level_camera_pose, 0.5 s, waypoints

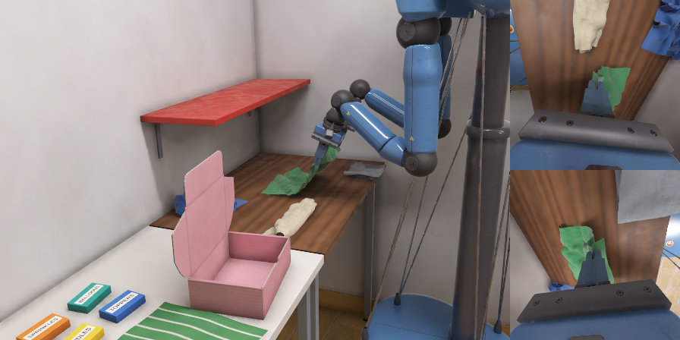R 296 488 1813, -34 93 16, 84 38 -39, 2. L 194 488 1592, -34 93 16, -84 -38 39, 2. Base. Camera 642, -1 31 95, 100 5 0
R574622703466593516584538461002 L549622648466593516416462539002 B500500500

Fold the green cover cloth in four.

R574610703 L548610648466593516416462539000
